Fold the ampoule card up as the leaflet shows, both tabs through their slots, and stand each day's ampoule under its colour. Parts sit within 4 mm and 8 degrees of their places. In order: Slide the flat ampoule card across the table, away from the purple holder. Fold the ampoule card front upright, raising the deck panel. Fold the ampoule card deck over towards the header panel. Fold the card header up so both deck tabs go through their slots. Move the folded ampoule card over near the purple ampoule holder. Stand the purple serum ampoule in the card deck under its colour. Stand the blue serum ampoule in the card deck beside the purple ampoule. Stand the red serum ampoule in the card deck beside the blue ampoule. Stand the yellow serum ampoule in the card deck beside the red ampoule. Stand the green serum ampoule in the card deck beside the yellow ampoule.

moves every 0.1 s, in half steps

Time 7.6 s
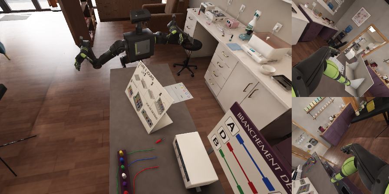C550 R383662474559527424420511441096t515488623i521606624m504606625r487607622l472604602e374718553 L560635523448514416415497552096t515512623i521394624m504394625r487393622l472396602e617680592

R502498500 L502500500
R502494500 L502496500
R502484498e500484500 L502484498e500484500
R502470498e500470502 L502470498e500470500
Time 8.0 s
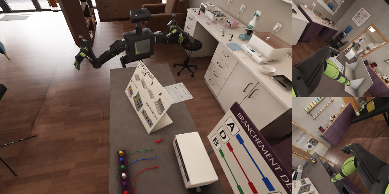C550 R383660474559527424420511441096t515488623i521606624m504606625r487607622l472604602e373716552 L560633523448514416415497552096t515512623i521394624m504394625r487393622l472396602e617678592

R502458500e500460498 L502458500e500460498
R502448500e495452495 L502450500e499454494
R502450500e497454496 L504452499e499454496
R502456500e500458498 L504458497e500458500
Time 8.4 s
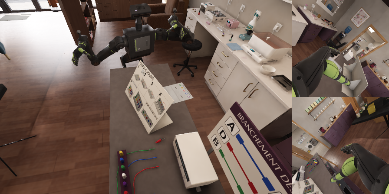C550 R383650474559527424420511441096t515488623i521606624m504606625r487607622l472604602e373707552 L560622523448514416415497553096t515512623i521394624m504394625r487393622l472396602e617668591

R504458499e500460500 L504460497e500460500
R504460497e500462502 L502462500e500462500
R502460498e500460502 L502462500e500462500
R502460500e500462500 L502462500e500462502
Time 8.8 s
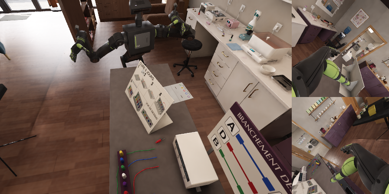C550 R383641474559527424420511441096t515488623i521606624m504606625r487607622l472604602e373698552 L560614523448514416415497552096t515512623i521394624m504394625r487393622l472396602e617659591

R502462500e502464500 L502462500e500462502
R502462500e502464502 L502462500e500462502
R502466500e505466505 L502468500e501466506
R502478500e505476507 L502480500e501478508
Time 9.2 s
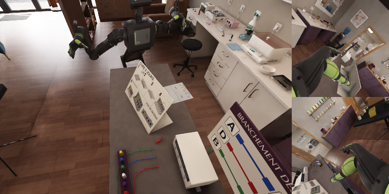C550 R383633474559527424420511441096t515488623i521606624m504606625r487607622l472604602e373689552 L560606523448514416415497552096t515512623i521394624m504394625r487393622l472396602e617651591

hold
hold
hold
hold
hold
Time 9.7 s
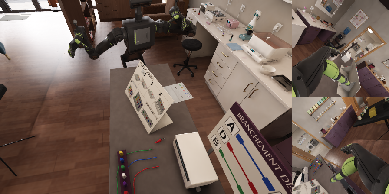C550 R383633474559527424420511441096t515488623i521606624m504606625r487607622l472604602e374689553 L560606523448514416415497552096t515512623i521394624m504394625r487393622l472396602e617650592

hold
Li499500500m500513500r500505501
Li496500500m500539491r500528499l501515506
Li495500500m501555468r501559478l505546502
Li496500500m502544454r502557452l507562477
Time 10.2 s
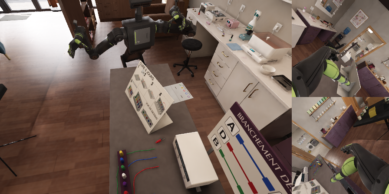C550 R383633474559527424420511441096t515488623i521606624m504606625r487607622l472604602e374688553 L560606523448514416415497552082t515512623i517394624m504436613r486429618l474417609e617650592

Lm502520462r503531449l505544453
Lm501505481r501507469l502516461
Ll500500480
hold
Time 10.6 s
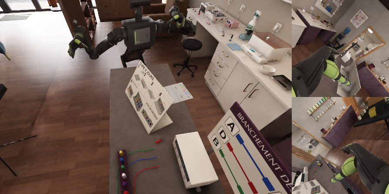C550 R383633474559527424420511441096t515488623i521606624m504606625r487607622l472604602e374688553 L560606523448514416415497552072t515512623i516395624m506456575r490460567l478461563e617650592

Ll501500498
Ri498500500m500487500r500495501 Ll501500499
Ri496500500m500461491r500472499l501485506
Ri495500500m501444468r501441477l505454502
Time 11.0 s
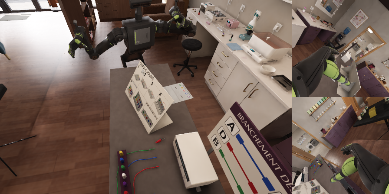C550 R383633474559527424420511441093t515488623i519605624m504588624r487596623l472600604e374688553 L560606523448514416415497552072t515512623i516395624m506456575r490460567l479461560e617650592

Rm502456454r502443452l507438477
Ri498500500m502480462r504469449l505456453
Rm501495481l502485461
Rl501500480
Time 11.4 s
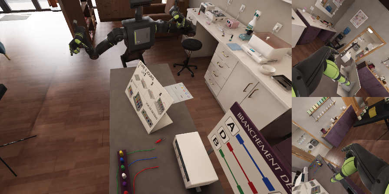C550 R383633474559527424420511441072t515488623i515605624m506544576r490540569l478538566e374688553 L560606523448514416415497552072t515512623i516395624m506456575r490460567l479461560e617650592

hold
R514500500500494500500t500502501i500498501m500500499r500500499l501500497 L506504497501502496500t500497501i500502501
R542506500498482500500t500511503i500489503m500500498r500501498l500500497 L509520493504508487500
R569510500494472501500t500505501i500495501m500500499r500501500l500500499 L512534488505514479500t500496501i500504501
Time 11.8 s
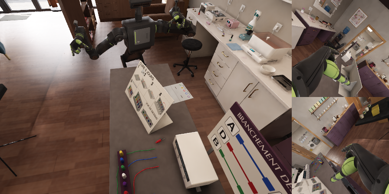C550 R387634474564527428424511436066t515491624i515600625m506543574r490540566l479539559e374689553 L560608522446518418416500555069t515510624i516396624m506456575r490460567l479461560e618652594

R581512500494466499500t500510502i500492502m500500499r500500499l500500499 L514538486504516475500t500493502i500507502m500500499r500499499l500500499
R585514500494462499500t500498499i500505498m500500501r500500501l500500501 L514538486504516475500t500497500i500502500
R585514498494462499500t500505501i500499500r499500500 L512538486507516477500t500493502i500503501
R585514498494462499500t500515502i500488502m500500497r500500497l500500498 L512538486506516475500t500483502i500513502m500500497r500500497l501499498
